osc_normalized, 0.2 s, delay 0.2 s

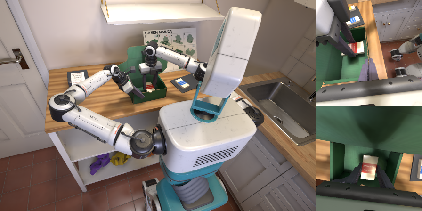R 540 56 59, -1 0 -100, 7 -100 0, 54. L 470 124 58, 4 -62 -79, -100 -7 0, 3. Base. Camera -276 339 767, 65 -29 -71, -32 -94 9

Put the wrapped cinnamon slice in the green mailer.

[-0.001, 0.000, -0.065, 0.000, 0.000, 0.000, 0.19, 0.000, 0.000, 0.000, 0.000, 0.000, 0.000, 1.00, 0.000, 0.000, 0.000]
